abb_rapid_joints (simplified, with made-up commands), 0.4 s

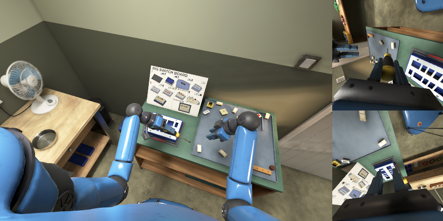R joints 1 8 114 25 -111 -59, 490 -131 275, 15 40 -91, -94 35 0, 29. L joints 4 5 104 49 -101 -1, 479 75 251, 8 -74 -67, 21 67 -71, 30. Torso joints 827. Base. Camera 102 16 945, 58 13 -80, 21 -98 0
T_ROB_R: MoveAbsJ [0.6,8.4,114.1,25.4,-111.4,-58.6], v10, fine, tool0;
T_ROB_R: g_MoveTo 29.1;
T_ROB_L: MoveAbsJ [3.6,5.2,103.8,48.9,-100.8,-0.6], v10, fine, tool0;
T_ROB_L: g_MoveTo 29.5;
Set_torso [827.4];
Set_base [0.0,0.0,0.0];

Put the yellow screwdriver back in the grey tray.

T_ROB_R: MoveAbsJ [-4.6,8.9,101.4,35.8,-105.9,-77.2], v300, fine, tool0;
T_ROB_L: MoveAbsJ [2.6,1.5,99.1,54.8,-93.1,9.9], v150, fine, tool0;
T_ROB_L: g_MoveTo 0.3;
Set_base [0.2,0.0,0.0];
